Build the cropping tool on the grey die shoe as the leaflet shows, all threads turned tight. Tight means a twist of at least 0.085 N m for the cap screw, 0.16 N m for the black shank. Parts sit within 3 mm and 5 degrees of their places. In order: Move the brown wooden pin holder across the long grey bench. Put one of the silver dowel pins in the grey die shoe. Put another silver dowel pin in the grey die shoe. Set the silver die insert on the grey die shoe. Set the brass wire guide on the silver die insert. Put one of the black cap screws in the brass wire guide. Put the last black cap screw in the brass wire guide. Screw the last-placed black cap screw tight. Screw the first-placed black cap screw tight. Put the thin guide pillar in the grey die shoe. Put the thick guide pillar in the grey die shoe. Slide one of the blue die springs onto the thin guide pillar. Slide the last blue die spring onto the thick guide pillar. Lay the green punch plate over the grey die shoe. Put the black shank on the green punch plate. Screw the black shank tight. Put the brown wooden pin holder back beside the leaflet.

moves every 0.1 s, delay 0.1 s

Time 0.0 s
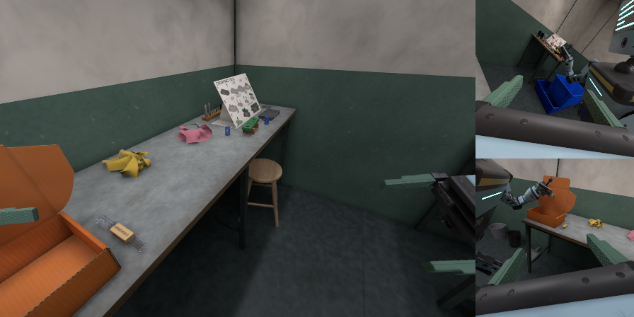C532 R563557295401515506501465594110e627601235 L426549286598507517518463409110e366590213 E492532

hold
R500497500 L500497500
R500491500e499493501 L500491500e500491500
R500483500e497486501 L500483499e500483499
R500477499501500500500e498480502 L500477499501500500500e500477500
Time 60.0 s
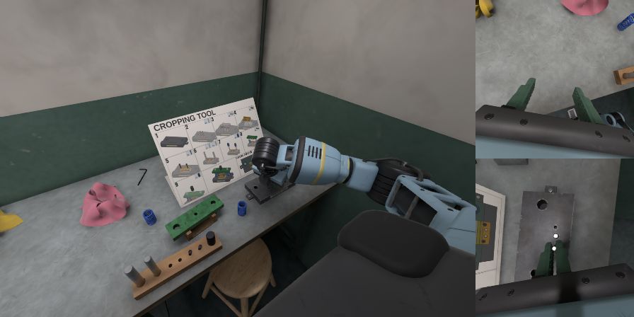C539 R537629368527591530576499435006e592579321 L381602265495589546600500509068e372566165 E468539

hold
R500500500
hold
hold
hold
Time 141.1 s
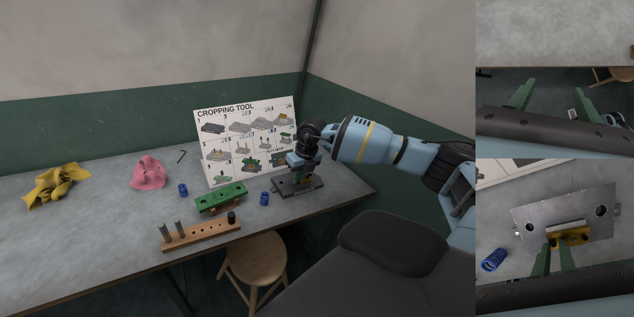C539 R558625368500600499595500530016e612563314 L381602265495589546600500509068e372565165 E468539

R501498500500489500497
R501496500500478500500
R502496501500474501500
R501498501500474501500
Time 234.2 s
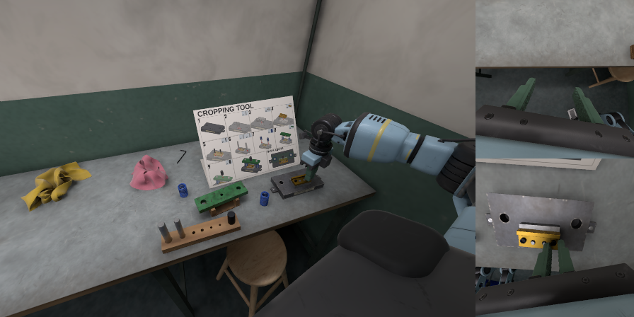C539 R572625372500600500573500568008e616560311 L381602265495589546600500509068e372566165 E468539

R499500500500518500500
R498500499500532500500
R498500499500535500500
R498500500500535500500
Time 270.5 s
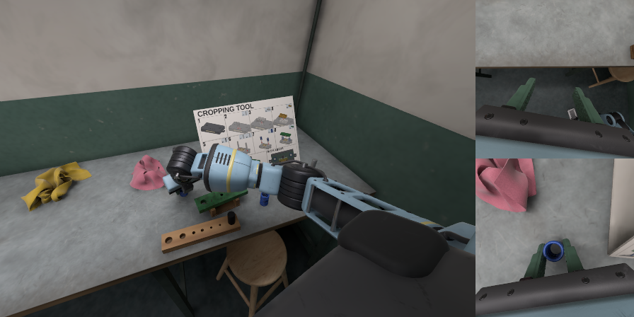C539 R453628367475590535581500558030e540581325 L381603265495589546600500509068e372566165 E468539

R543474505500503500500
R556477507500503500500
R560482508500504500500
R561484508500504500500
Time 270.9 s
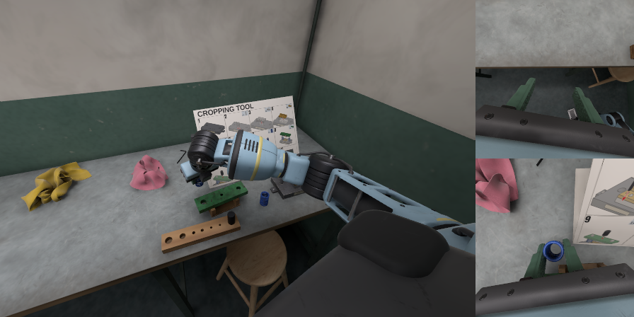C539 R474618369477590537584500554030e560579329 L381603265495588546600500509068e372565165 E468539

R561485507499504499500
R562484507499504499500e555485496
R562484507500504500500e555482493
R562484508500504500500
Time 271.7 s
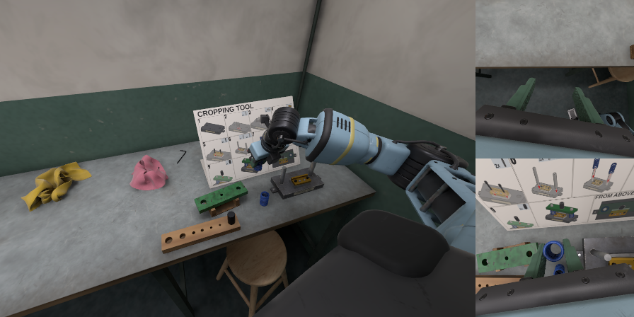C539 R524605373481590539590500544030e601567321 L381603265495588546600500509068e372566165 E468539

R555488506500504500500
R539500505
R521510503
R508511501500501499500
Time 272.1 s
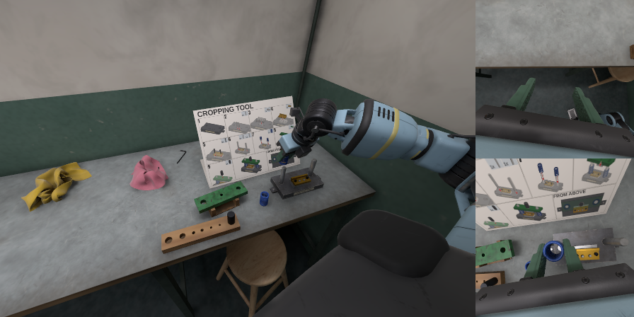C539 R544602375482590540592500540030e617558311 L381603265495588546600500509068e372566165 E468539

R503504501
hold
hold
R499504500
R499508500
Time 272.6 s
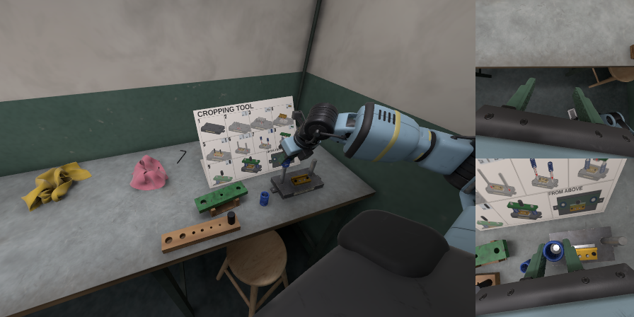C539 R545605375483590540592499539030e618558310 L381603265495589546600500509068e372566165 E468539

R499510500
R500512500
R500519500
R500527500
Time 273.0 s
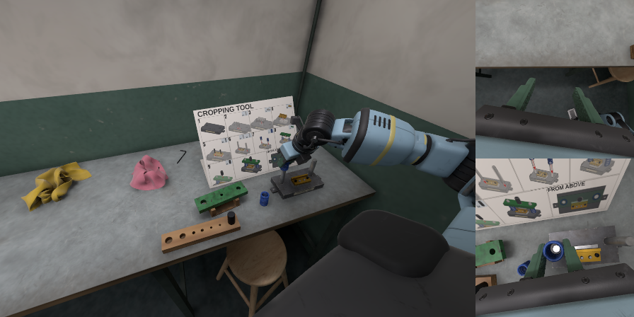C539 R545611375484590540592499539030e618559310 L381603265495589546600500509068e372566165 E468539

R500531500
R499530499
R499524499
R500517500
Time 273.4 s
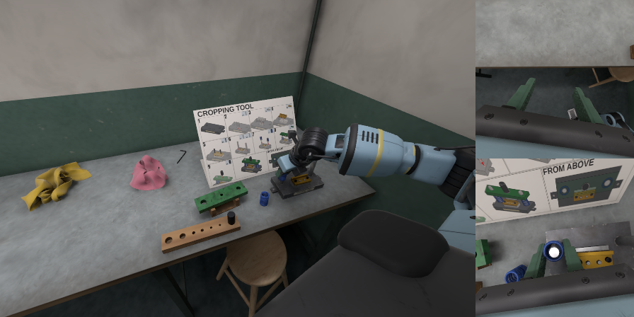C539 R545623375484590540592499539030e617563310 L381603265495589546600500509068e372566165 E468539

R500511500
R500507500e499499501
R500504500
hold
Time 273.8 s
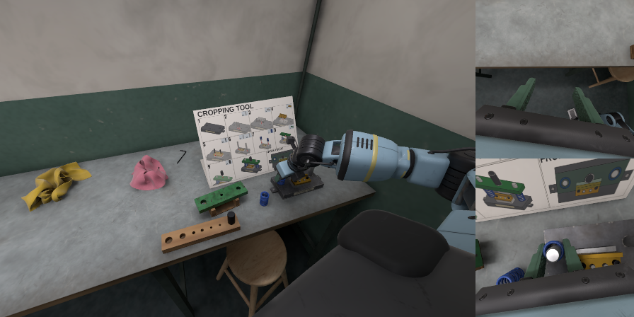C539 R545627375484590541592499539030e616564310 L381603265495588546600500509068e372566165 E468539

R500501500499500500500
hold
hold
R501501499
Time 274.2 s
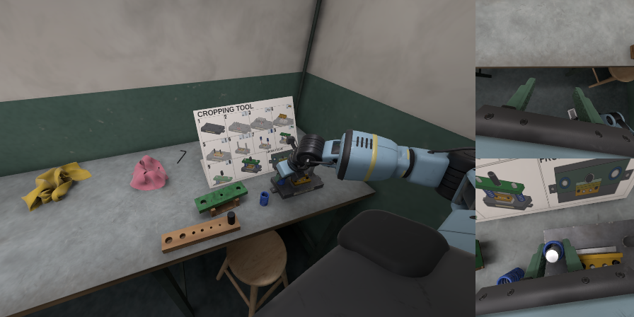C539 R545627375483590540592499539030e616564310 L381603265495589546600500509068e372566165 E468539

R502501499500500500514
R502501500
hold
hold
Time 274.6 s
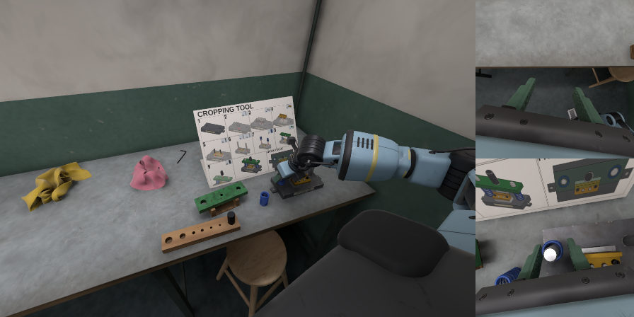C539 R546627375483590540592499539044e617563310 L381603265495589546600500509068e372566165 E468539

R500500500
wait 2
R500490500
R500479500
R501466500
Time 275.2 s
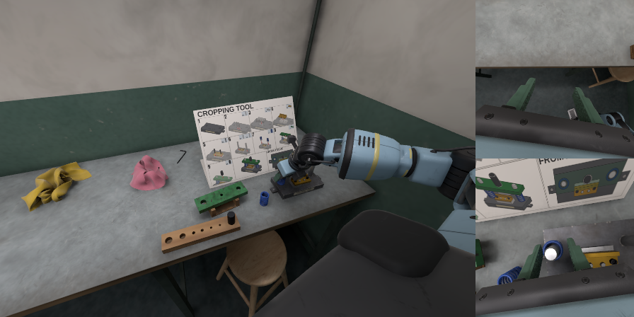C539 R546623375483590540592499539044e617562309 L381603265495589546600500509068e372566165 E468539

R499458498500500500506
R491462491
R481474481499499499500
R472496473
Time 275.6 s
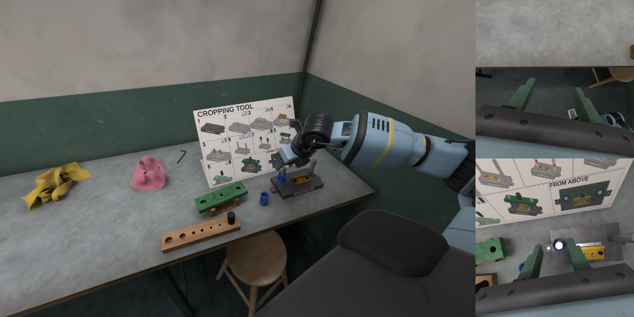C539 R541608370484590539592499540044e617559310 L381603265495589546600500509068e372566165 E468539

R467514469499499500500
R468523468498499500500
R472523472e483517509
R481522482e487512506
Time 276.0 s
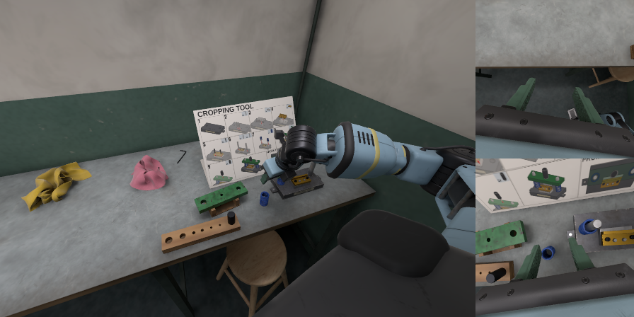C539 R529614359484591538591500541050e612565314 L381603265495589546600500509068e372566165 E468539

R491519492
R498512498
hold
hold
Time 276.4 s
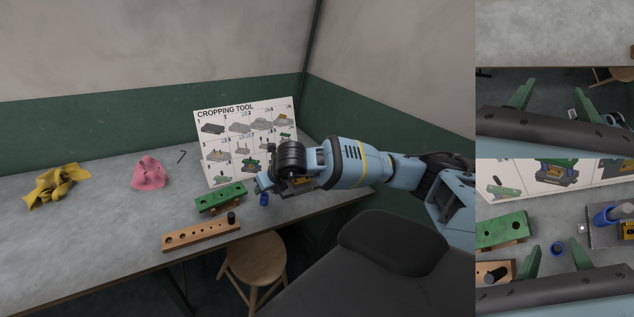C539 R525621356484591538591500541050e608569315 L381603265495589546600500509068e372566165 E468539

hold
R501509498
R502518496
R501524497
R500524499
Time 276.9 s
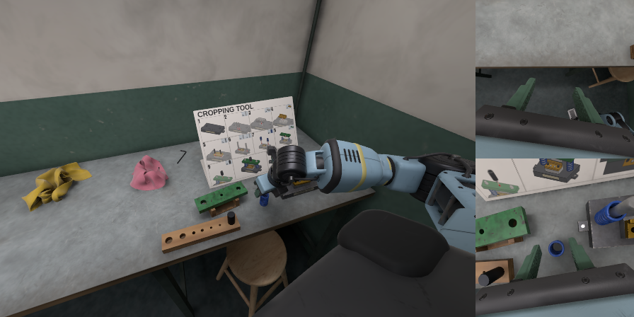C539 R526625355484591537591499541050e609570314 L381603265495589546600500509068e372566165 E468539

R500518500
R501511501
hold
hold
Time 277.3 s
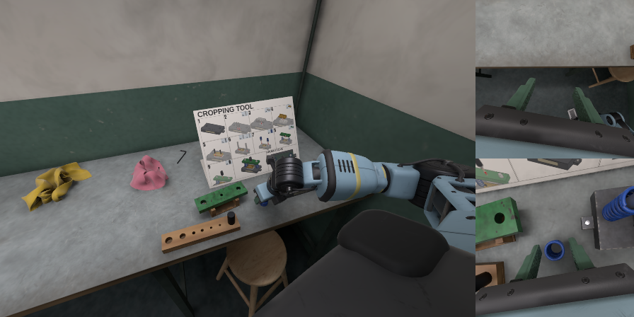C539 R526633355484591537591499541050e608573314 L381603265495589546600500509068e372566165 E468539

hold
R500500500500500500460
R500500500500500500460
R500500500500500500460
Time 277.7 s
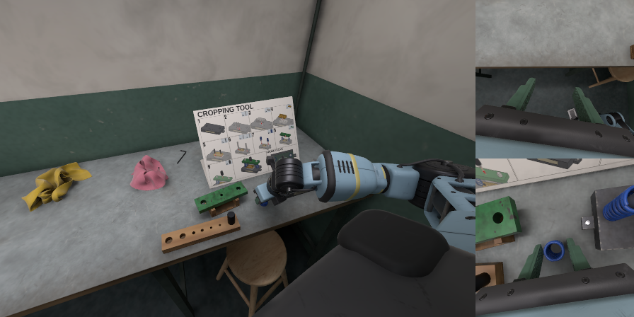C539 R526633355484591537591500541035e608573314 L381603265495589546600500509068e372566165 E468539

R500500500500500500470
hold
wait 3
R501489500
R505478500499501499500
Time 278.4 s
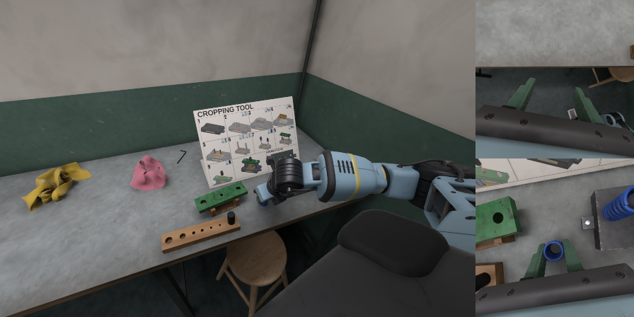C539 R526632355484591537591499541029e608573314 L381603265495589546600500509068e372566165 E468539

R519470499499505499500
R535468499498510499500
R547470502498515500500
R551474507498517499500
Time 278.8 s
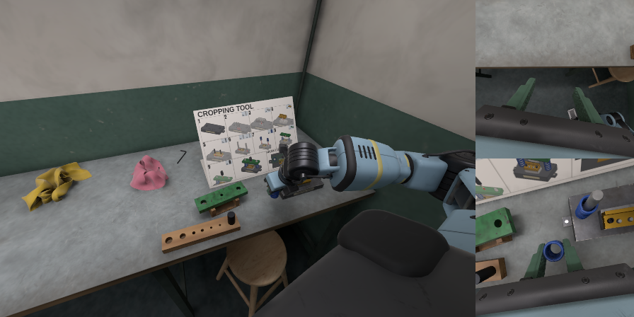C539 R537620354488592537595499531029e614566311 L381603265495588546600500509068e372566165 E468539

R549475517499517499500
R544474528500518499500
R539475537501518500500
R535476542502517500500
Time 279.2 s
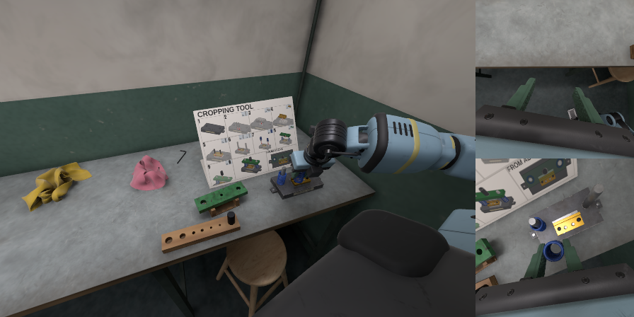C539 R559607365500592538600499501029e624552303 L381603265495589546600500509068e372566165 E468539

R532477543502516499500
R528480540502515499500
R520494528502511500500
R511508515501506500500
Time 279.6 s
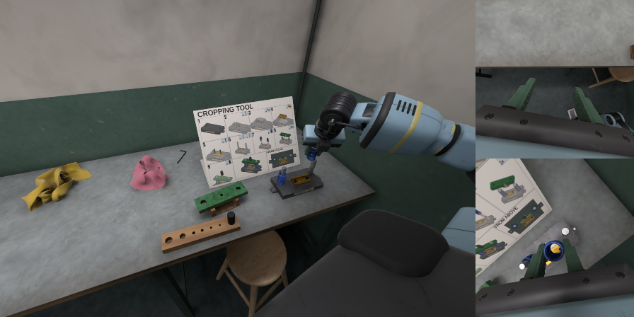C539 R571599380508592540598499482029e622553305 L381603265495589546600500509068e372566165 E468539

R505509506
hold
hold
hold
hold
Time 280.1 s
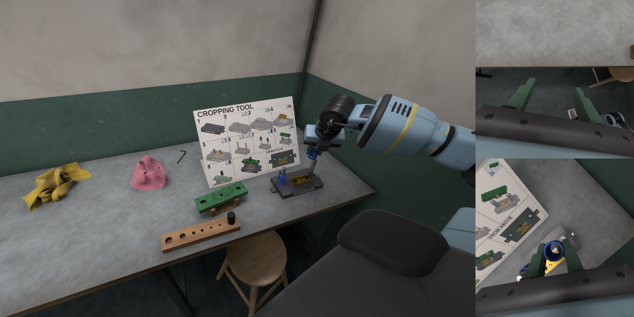C539 R573602382509591540598499479029e622554306 L381603265495589546600500509068e372566165 E468539

R506504504
R512508507
R511509506
R506508503
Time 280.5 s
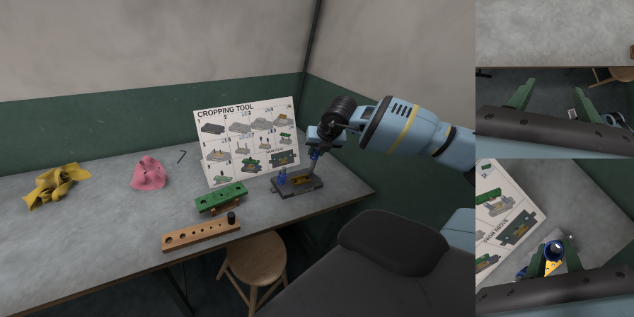C539 R576605384509591540598499479029e622554306 L381603265495589546600500509068e372566165 E468539

R503509501
R501512500
R500519500
R499527500
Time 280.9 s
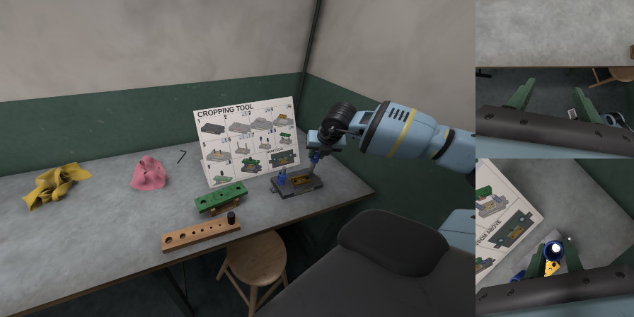C539 R577611385509591540598499479029e622555305 L381603265495589546600500509068e372566165 E468539

R500532500
R500530500
R499524499
R500516499e498501502
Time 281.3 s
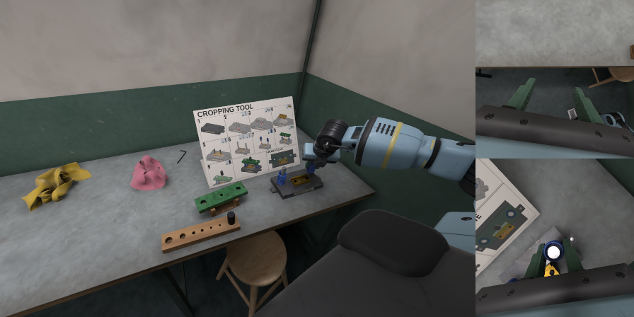C539 R577622385510591540598499479029e621558306 L381603265495589546600500509068e372566165 E468539

R500510500
R500507500
hold
hold
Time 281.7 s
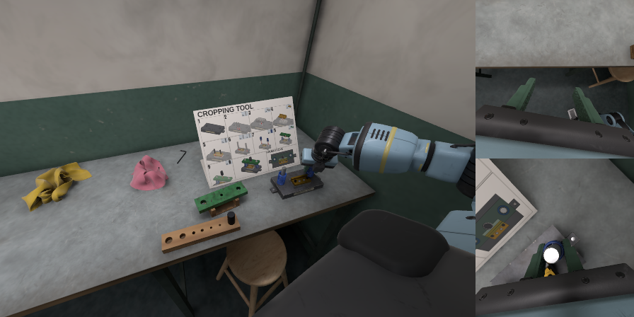C539 R577627385510591540598499478029e621559306 L381603265495589546600500509068e372566165 E468539

R500501500
R501501500500500500514
hold
hold
hold
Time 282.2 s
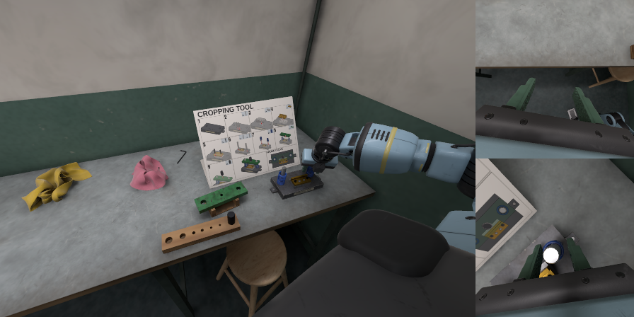C539 R578627385510591540598499478043e621559306 L381603265495589546600500509068e372566165 E468539

R500500500
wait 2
R500488500
R499474500
R495458501500497500500
R488452501500492500528
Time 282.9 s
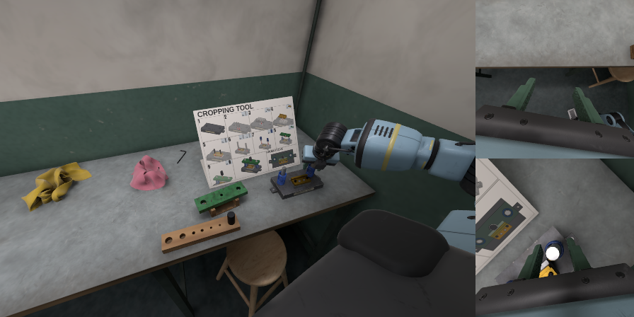C539 R577619385509591540598499479043e622556306 L381603265495589546600500509068e372566165 E468539

R470462502500481500500
R453479502499471500500
R444494502499466500500
R443503502500465500500
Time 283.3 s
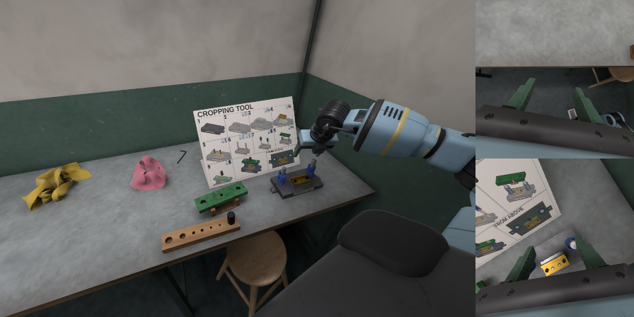C539 R565606386498591541600499505071e619557308 L381603265495589546600500509068e372566165 E468539

R444507499500465500500
R445507496500464500500
R446507491500464501500e476512515
R448506486500465501500e476510514
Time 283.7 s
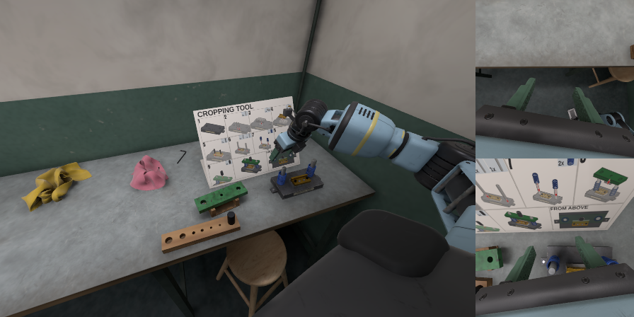C539 R541608386478592534583499556071e609564316 L381603265495589546600500509068e372566165 E468539

R450506481500465500500e475511513
R452507476499464500500
R454507471499464501500
R456507468500464501500
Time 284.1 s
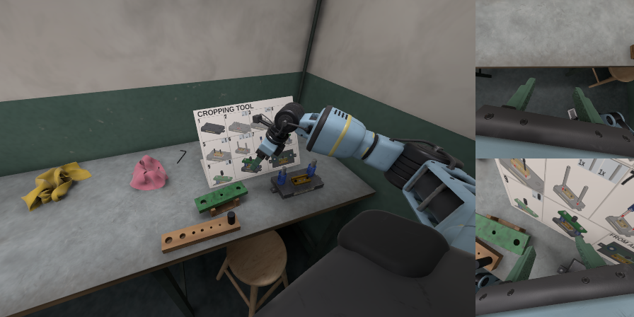C539 R518610379464592517543500590071e598569322 L381603265495589546600500509068e372566165 E468539

R458507465500464500500
R458507463500464500500
R460507464499466500500
R464509466499468500500
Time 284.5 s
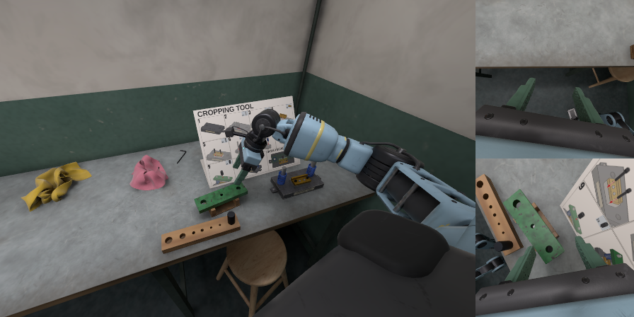C539 R499614364460591496490500600071e586573326 L381603265495589546600500509068e372566165 E468539

R475514477500478501500
R487518487500488501500
R496513495
R499504499
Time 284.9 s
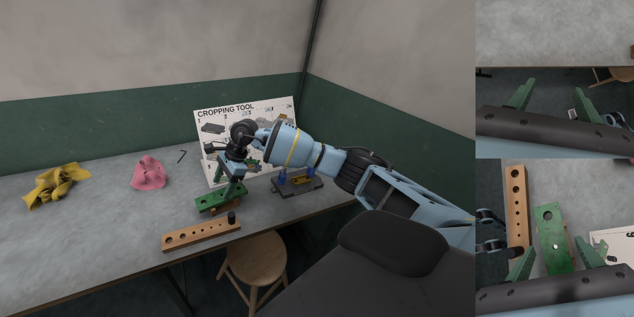C539 R488620354463591481457501590071e575577328 L381603265495589546600500509068e372566165 E468539

hold
R500500500500500500500
hold
R500501500
R501506500
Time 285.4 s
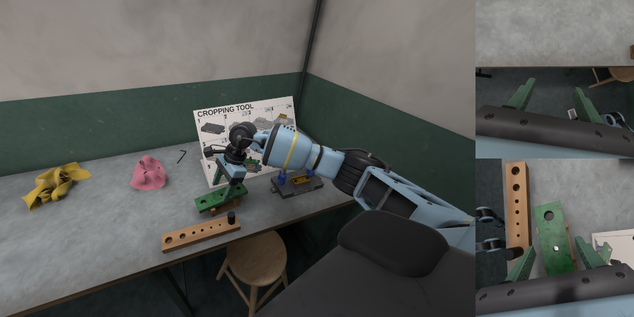C539 R487621354463591481456501590071e574578328 L381603265495589546600500509068e372566165 E468539

R502513500
R502517500
R501517500
R500513500500500501500
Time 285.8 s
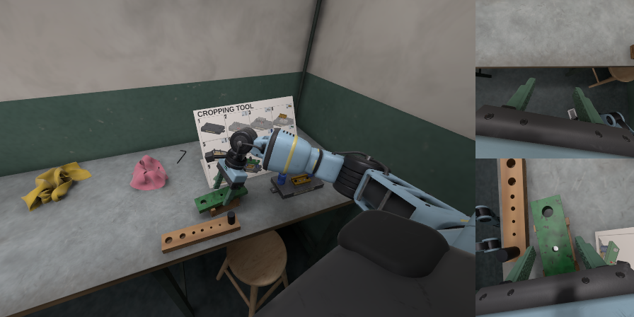C539 R488627354463591481456501590071e575580327 L381603265495589546600500509068e372566165 E468539

R500508499
R500503500
hold
hold
R500500500500500500460
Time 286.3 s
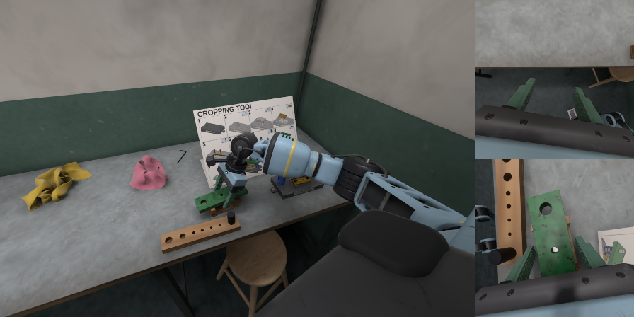C539 R488629354462591481456501590071e575581326 L381603265495589546600500509068e372566165 E468539

R500500500500500500460
R500500500500500500460
R500500500500500500460
R500500500500500500490
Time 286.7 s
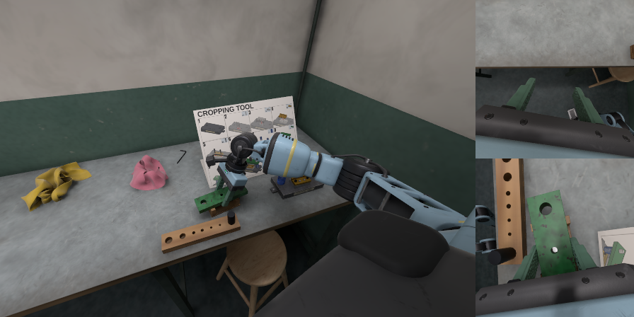C539 R488629354462591481456501590054e575581326 L381603265495589546600500509068e372566165 E468539

R500500500500500500490
R500500500500500500490
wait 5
R500487500
R501474500500502500500
R506461500500511500500
R515457499500521498500
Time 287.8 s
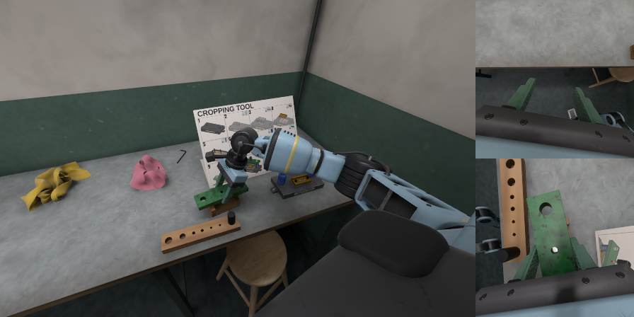C539 R489621353462591483463502593054e578578326 L381603265495589546600500509068e372565164 E468539

R522467499500529498500
R525482498499534498500
R526493497498536497500
R526491498499536497500
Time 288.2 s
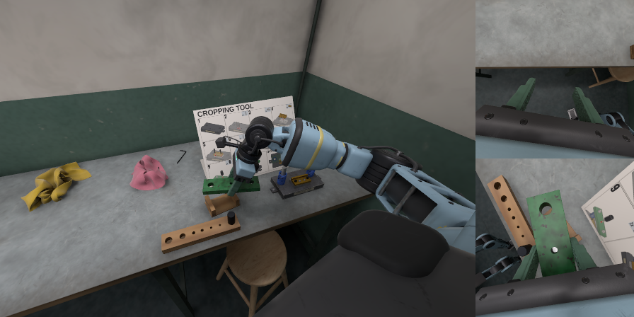C539 R498614352462593499504503600054e587574325 L381603265495589546600500509068e372565164 E468539

R526492498499535497500
R526492499499536497500e519490494
R526492500499536497500e515491495
R526491502500536498500e511493496
